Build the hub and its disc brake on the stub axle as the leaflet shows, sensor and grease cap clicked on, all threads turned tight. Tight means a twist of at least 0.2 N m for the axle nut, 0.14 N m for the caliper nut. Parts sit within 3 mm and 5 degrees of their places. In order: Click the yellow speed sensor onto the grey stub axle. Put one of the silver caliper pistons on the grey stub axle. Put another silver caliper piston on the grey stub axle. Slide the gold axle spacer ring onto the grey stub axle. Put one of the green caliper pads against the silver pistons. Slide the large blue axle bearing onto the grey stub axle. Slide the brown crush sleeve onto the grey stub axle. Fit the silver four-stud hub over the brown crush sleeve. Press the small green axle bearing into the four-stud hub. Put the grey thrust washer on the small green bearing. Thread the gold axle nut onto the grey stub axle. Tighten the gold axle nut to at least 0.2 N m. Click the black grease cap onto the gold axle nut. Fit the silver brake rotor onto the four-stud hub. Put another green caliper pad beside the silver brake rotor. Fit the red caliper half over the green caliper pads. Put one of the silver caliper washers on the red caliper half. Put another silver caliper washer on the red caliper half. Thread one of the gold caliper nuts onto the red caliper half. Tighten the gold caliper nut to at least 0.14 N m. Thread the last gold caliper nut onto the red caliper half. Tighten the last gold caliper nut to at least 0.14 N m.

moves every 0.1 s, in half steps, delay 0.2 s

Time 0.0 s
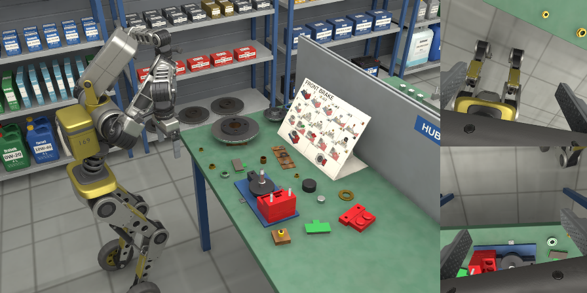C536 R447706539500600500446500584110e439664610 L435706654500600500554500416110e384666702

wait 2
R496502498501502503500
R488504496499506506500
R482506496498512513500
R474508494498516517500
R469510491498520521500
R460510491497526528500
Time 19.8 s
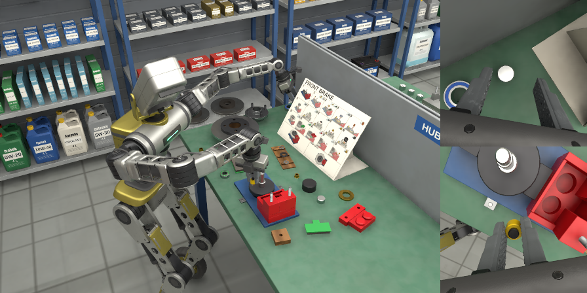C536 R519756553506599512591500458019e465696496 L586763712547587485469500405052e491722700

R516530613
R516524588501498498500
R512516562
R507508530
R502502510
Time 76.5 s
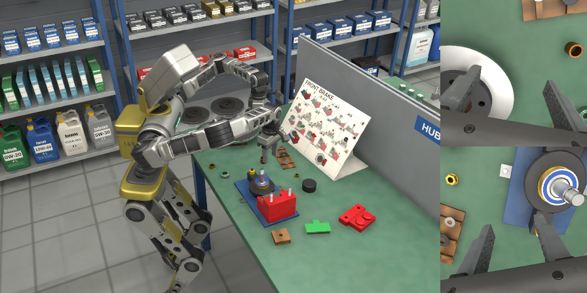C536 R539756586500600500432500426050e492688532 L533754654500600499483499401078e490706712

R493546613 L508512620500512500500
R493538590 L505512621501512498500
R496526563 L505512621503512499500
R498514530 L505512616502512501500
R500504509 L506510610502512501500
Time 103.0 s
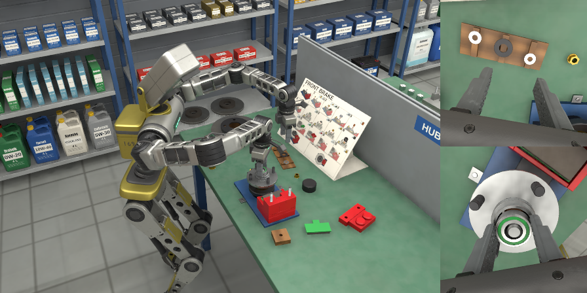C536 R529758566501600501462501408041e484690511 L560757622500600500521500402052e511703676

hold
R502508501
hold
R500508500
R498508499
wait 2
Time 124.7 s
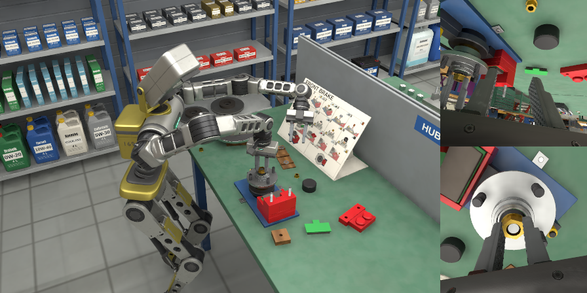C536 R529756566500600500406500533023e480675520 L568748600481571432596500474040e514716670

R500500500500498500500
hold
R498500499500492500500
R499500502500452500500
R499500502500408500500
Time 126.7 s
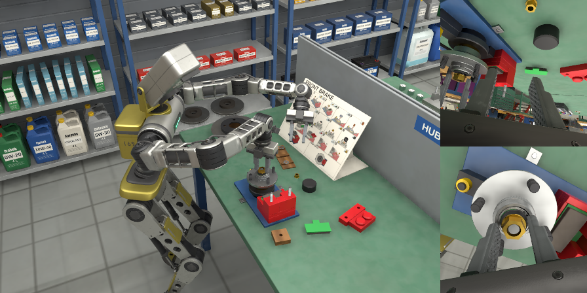C536 R529756566500600500592500461034e485693510 L568748600481571432596500474040e514716670

R500500500500384500500
R500500500500384500500
R500500500500382500500e503510499
R500500500500382500500
R500500500500382500500
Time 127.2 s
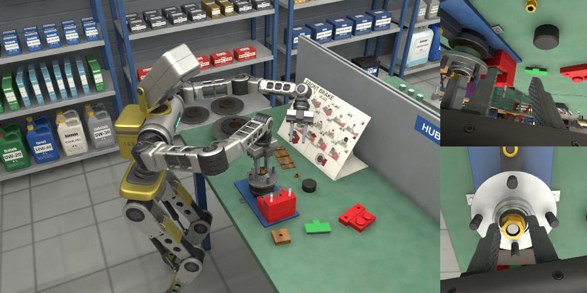C536 R529756566500600500584500555034e486697509 L568748600481571432596500474040e514716670

R500500500500384500500
R500500500500392500466
R500500500500432500500e500500500
R500502500500474500500
hold
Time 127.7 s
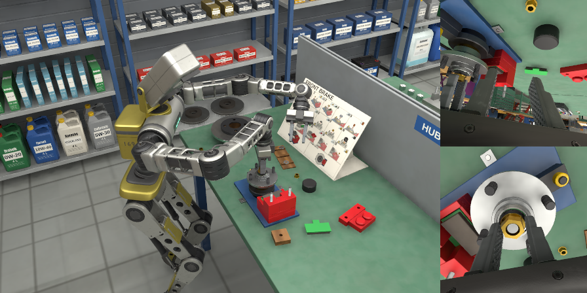C536 R529755566500600500486500599024e487701508 L568748600481571432596500474040e514716670

R499500502500508500500
R499502502500550500500
R499502502500592500500
R499502502500614500500
R499502502500618500500
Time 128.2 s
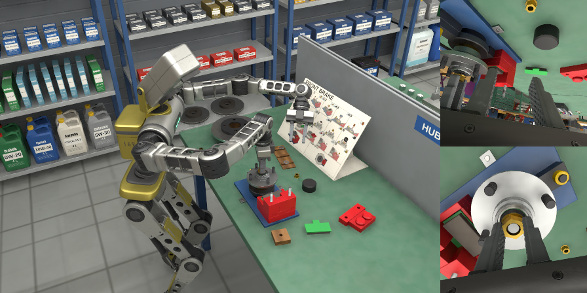C536 R529755566500600500505500600023e486700508 L568748600481571432596500474040e514716670

R499502502500618500500e497482505
R499502502500618500500
R501502503500618500500
R501502503500618500500
R501502503500618500500e497482505
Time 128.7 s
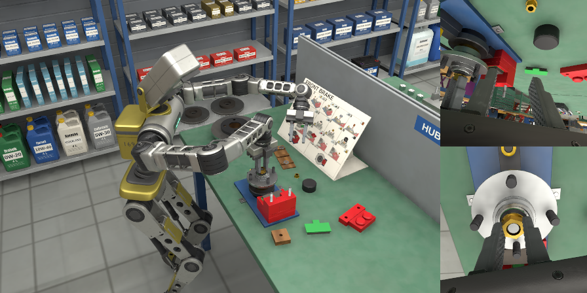C536 R529756566500600500591500542023e486696509 L568748600481571432596500474040e514716670

R501502503500618500500
R501502503500618500500
R501502503500616500500e496482507
R501502503500618500500
R501502503501618498500
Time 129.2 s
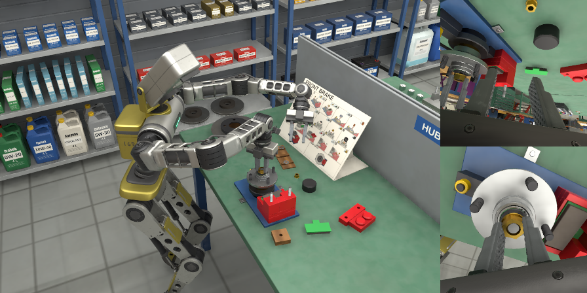C536 R529756566500600500585500448023e485692510 L568748600481571432596500474040e514716670

R501502503501618498500e496478509
R501502503500618500500
R501502503500616500500
R502502501501616498500
R502502501501618498500e493474514
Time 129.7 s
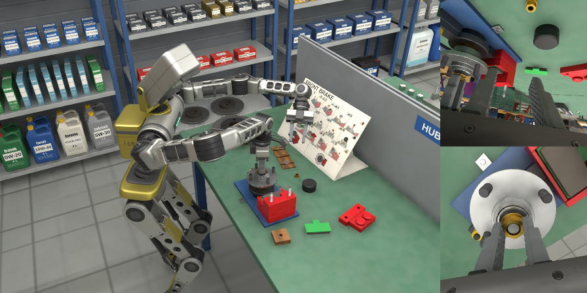C536 R529756566500600499493499400023e484687512 L568748600481571432596500474040e514716670

R502502501500618500500
R502502501500618500500
R502500501501618498500
R502500501501616498500
R502500501500608500500e491472522
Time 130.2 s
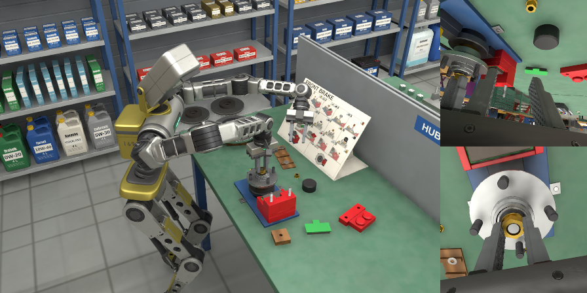C536 R529756566500600500408500460023e482681516 L568748600481571432596500474040e514716670

R502500501500568500500
R502500501501526498500
hold
hold
R502500501500500500511
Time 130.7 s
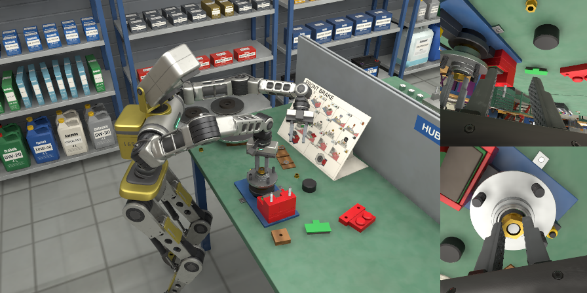C536 R529756566500600500405500532023e481676519 L568748600481571432596500474040e514716670

hold
hold
hold
R498500499500492500500
R498500499500450500500
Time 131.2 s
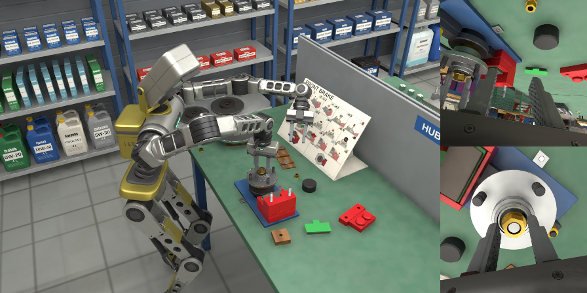C536 R530756566500600500406500533034e481676520 L568748600481571432596500474040e514716670

R500502500500408500500
R500502500500388500500
R500500500500384500500
R500500500500382500500
R500500500500382500500
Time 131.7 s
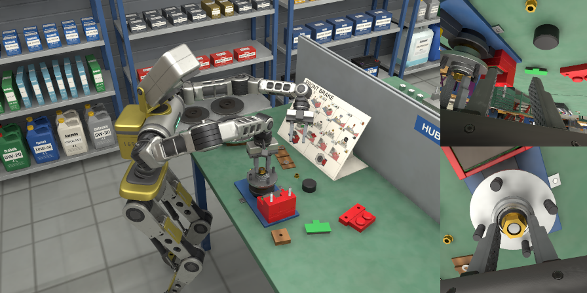C536 R529756566500600500406500466034e482680516 L568748600481571432596500474040e514716670

R500500500500384500500e504518488
R500500500501384498500
R500500500500382500500
R500500500500382500500
R500500500500384500500
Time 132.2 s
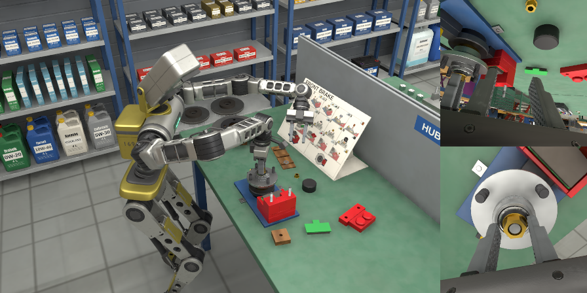C536 R529756566500600500476500403034e484686513 L568748600481571432596500474040e514716670

R500500500500384500500e502514492
R500502500500382500500
R500500500500382500500
R500500500500384500500
R500500500500384500500e503516495
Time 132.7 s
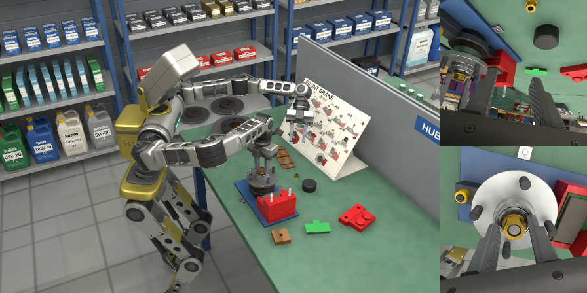C536 R529756566500600500582500442034e485692510 L568748600481571432596500474040e514716670

R500500500500382500500
R500500500500382500500
R500500500500384500500e502510496
R500500500500384500500
R500500500500382500500
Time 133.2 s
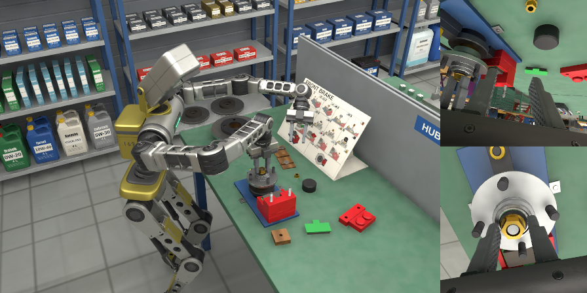C536 R529756566500600500589500546034e486697509 L568748600481571432596500474040e514716670

R500502500500382500500
R500500500500382500500
R500500500500390500466e502506501
R500500500500432500500
R500500500500476500500
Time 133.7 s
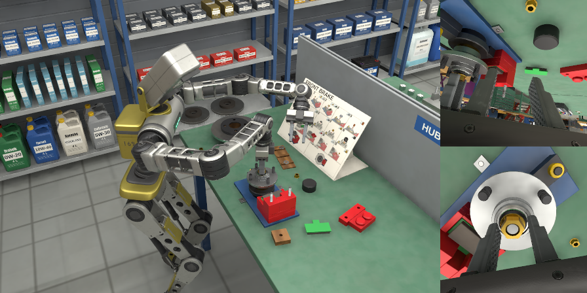C536 R529756566500600500501500600034e487701508 L568748600481571432596500474040e514716670

hold
R499500502500508500500
R499500502500548500500
R499500502500592500500
R499500502500614500500
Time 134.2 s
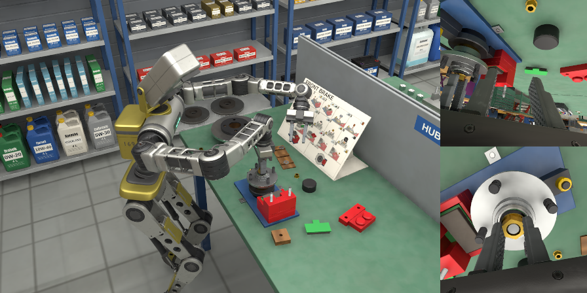C536 R529756566500600500487500599023e487701508 L568748600481571432596500474040e514716670

R499500502500618500500e496484503
R499500502500618500500
R501500503500616500500
R501500503500616500500
R501500503500618500500e496480504
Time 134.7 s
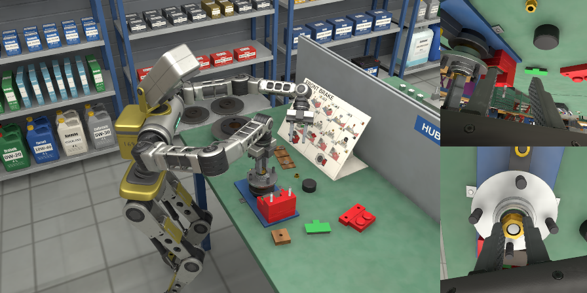C536 R529756566500600500580500561023e486698509 L568748600481571432596500474040e514716670

R501500503500618500500
R501500503500616500500
R501500503500616500500
R501500503500618500500
R501500503500618500500e495478506
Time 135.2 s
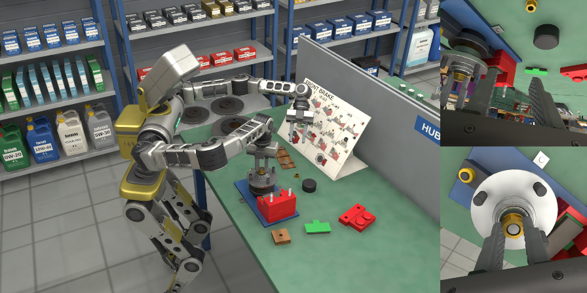C536 R529756566500600500591500458023e485694510 L568748600481571432596500474040e514716670

R501500503501618498500
R501500503500618500500
R501500503500616500500
R501500503500616500500e494474513
R502500501500618500500
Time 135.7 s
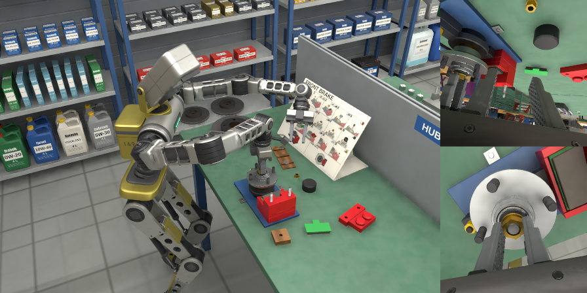C536 R529756566500600500504500400023e484689511 L568748600481571432596500474040e514716670

R502500501500618500500
R502500501500618500500
R502500501500618500500
R502500501500616500500
R502500501500616500500e492470521
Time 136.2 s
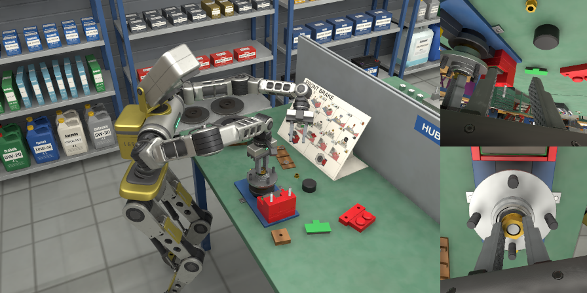C536 R529756566500600500413500450023e483683514 L568748600481571432596500474040e514716670

R502500501500610500500
R502500501500570500500
hold
R502500501500504500500
hold
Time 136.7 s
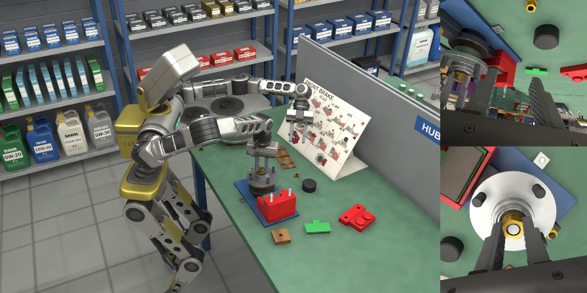C536 R529756566500600500405500532023e481677519 L568748600481571432596500474040e514716670

hold
R502500501500498500511
hold
hold
R498500499
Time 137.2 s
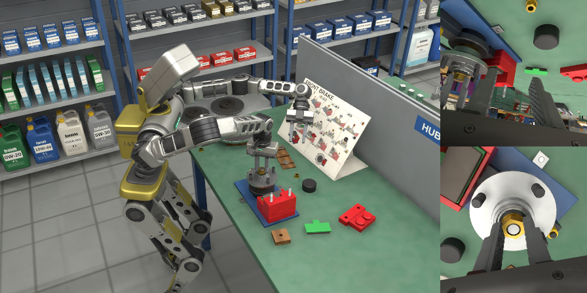C536 R529756566500600500406500533025e481677519 L568748600481571432596500474040e514716670

R498500499500492500500
R500500500500452500500
R500500500500408500500
R500500500500386500500
R500500500500384500500
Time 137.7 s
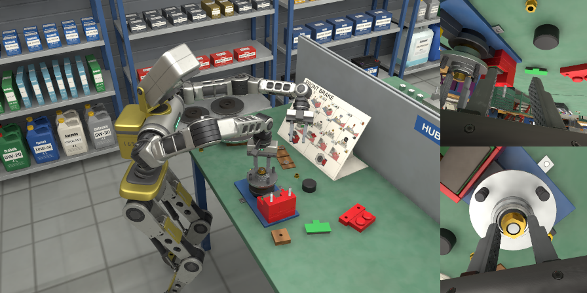C536 R529756566500600500400500509034e481678518 L568748600481571432596500474040e514716670

R500500500500384500500
R500500500500382500500e504520488
R500500500500382500500
R500500500501384498500
R500500500500384500500
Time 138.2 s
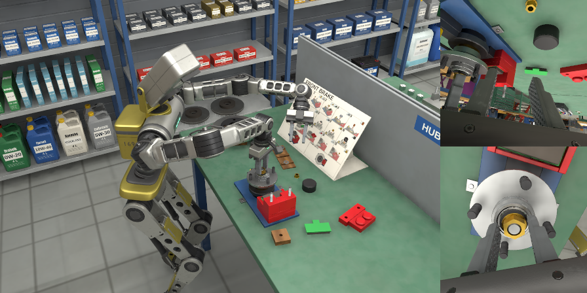C536 R529756566500600500437500422034e483685514 L568748600481571432596500474040e514716670

R500500500500382500500
R500502500500382500500e504516493
R500502500500384500500
R500500500500384500500
R500500500500382500500
